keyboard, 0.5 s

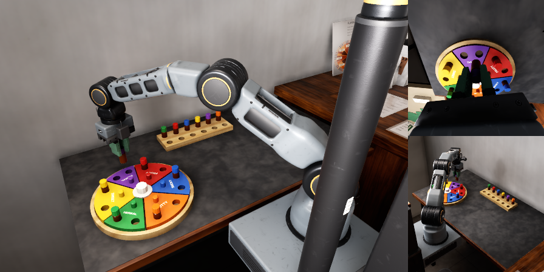R -273 496 735, 1 100 0, 65 -1 76, 19. Base. Camera 621, -2 53 85, 100 3 0

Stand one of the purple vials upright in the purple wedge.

> a23 f34 s22 q1 x19
